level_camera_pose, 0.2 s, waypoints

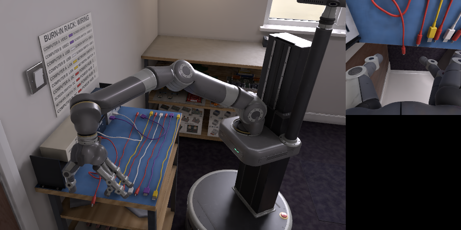R -252 703 657, 0 97 -22, 99 -3 -13, 98, tips 0 -67 176, 30 124 158, 0 54 178, -30 125 157. Base. Camera 756, 1 52 85, 100 -3 0
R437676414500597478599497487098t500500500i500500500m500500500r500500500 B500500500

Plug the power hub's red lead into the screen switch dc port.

R437677415501596471599496489079t500509500i500501499m500488500
